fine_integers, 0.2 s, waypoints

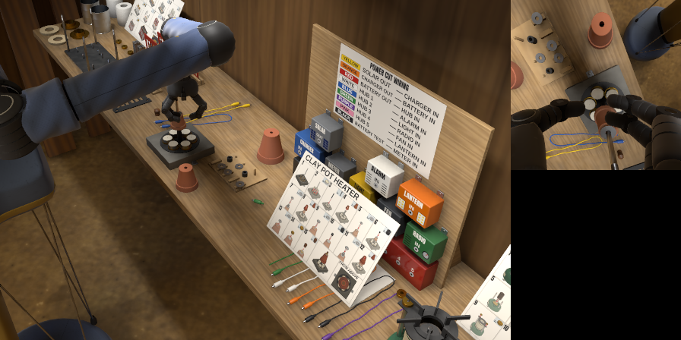R 727 80 187, 0 0 -100, -87 50 0, 31, tips 0 -28 158, 15 26 160, -15 25 160. Base. Camera -129 -1568 1439, 45 63 -63, 82 -57 1
72732,7977,18657,-15759,27176,-40,3070,0,-2765,15843,1517,2573,15972,-1517,2539,16003,0,0,0

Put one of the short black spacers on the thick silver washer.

73460,6167,17850,-13450,28388,-19,3024,0,-2764,15842,1517,2580,16002,-1517,2515,15996,-2,-3,-1
